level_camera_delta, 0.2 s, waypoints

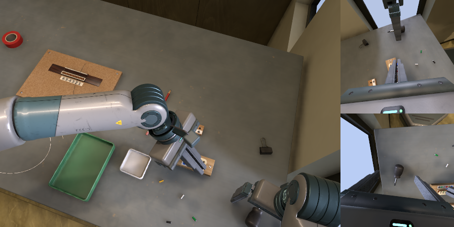R 246 676 51, 0 100 0, -86 0 51, 128. L 95 654 160, 49 83 -26, -50 2 -86, 4. Camera 716, 3 90 43, 100 -3 0

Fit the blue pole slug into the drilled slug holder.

R500500500 L482490529518540523501
